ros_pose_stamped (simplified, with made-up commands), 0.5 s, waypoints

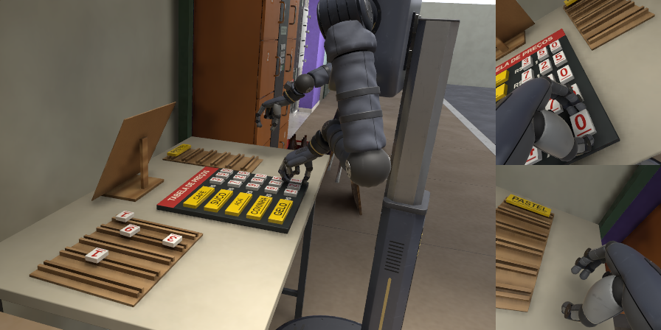R 459 -298 979, 11 21 -97, 99 -9 10, 43, tips 15 18 125, 24 75 126, 6 76 125, -10 40 66, -22 39 59. L 226 -31 885, 4 -21 -98, -99 -17 0, 34, tips 15 -22 124, 23 -71 125, 6 -71 125, -10 -43 56, -22 -42 51. Base. Camera -164 1169 1344, 40 -86 -32, -89 -44 6
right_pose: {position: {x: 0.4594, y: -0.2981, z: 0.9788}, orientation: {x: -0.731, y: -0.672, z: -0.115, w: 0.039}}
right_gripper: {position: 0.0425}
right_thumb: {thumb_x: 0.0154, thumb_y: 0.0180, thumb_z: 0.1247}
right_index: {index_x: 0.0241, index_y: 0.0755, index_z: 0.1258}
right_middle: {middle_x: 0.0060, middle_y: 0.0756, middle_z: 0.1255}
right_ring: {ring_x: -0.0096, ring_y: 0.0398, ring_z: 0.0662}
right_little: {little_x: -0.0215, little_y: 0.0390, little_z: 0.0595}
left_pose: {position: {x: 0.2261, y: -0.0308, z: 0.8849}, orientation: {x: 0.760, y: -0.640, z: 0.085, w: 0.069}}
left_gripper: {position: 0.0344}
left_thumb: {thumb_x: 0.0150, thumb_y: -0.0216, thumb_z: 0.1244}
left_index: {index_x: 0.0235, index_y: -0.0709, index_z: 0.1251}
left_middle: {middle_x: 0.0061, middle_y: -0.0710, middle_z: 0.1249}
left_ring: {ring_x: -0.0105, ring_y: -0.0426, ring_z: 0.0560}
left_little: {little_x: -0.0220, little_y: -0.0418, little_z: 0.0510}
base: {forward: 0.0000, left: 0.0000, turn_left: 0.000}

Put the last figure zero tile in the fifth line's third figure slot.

right_pose: {position: {x: 0.4590, y: -0.2975, z: 0.9792}, orientation: {x: -0.731, y: -0.672, z: -0.114, w: 0.040}}
right_gripper: {position: 0.0427}
right_thumb: {thumb_x: 0.0153, thumb_y: 0.0180, thumb_z: 0.1246}
right_index: {index_x: 0.0240, index_y: 0.0747, index_z: 0.1258}
right_middle: {middle_x: 0.0060, middle_y: 0.0756, middle_z: 0.1248}
right_ring: {ring_x: -0.0096, ring_y: 0.0399, ring_z: 0.0663}
right_little: {little_x: -0.0214, little_y: 0.0390, little_z: 0.0595}
left_pose: {position: {x: 0.2261, y: -0.0308, z: 0.8850}, orientation: {x: 0.760, y: -0.640, z: 0.085, w: 0.070}}
left_gripper: {position: 0.0426}
left_thumb: {thumb_x: 0.0149, thumb_y: -0.0184, thumb_z: 0.1245}
left_index: {index_x: 0.0235, index_y: -0.0737, index_z: 0.1252}
left_middle: {middle_x: 0.0061, middle_y: -0.0760, middle_z: 0.1247}
left_ring: {ring_x: -0.0101, ring_y: -0.0424, ring_z: 0.0562}
left_little: {little_x: -0.0214, little_y: -0.0413, little_z: 0.0512}
base: {forward: -0.0001, left: 0.0000, turn_left: 0.000}
